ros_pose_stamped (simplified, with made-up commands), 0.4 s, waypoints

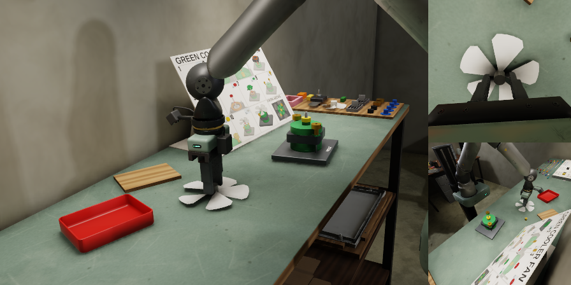R 549 169 26, 0 0 -100, 13 -99 0, 36. Base. Camera 79 846 404, 53 -78 -33, -84 -54 -7
pose: {position: {x: 0.5493, y: 0.1688, z: 0.0257}, orientation: {x: 0.998, y: 0.067, z: -0.002, w: 0.000}}
gripper: {position: 0.0364}
base: {forward: 0.0000, left: 0.0000, turn_left: 0.000}

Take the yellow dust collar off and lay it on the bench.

pose: {position: {x: 0.5484, y: 0.1665, z: 0.0427}, orientation: {x: 0.998, y: 0.067, z: -0.001, w: 0.000}}
base: {forward: 0.0000, left: -0.0002, turn_left: 0.000}
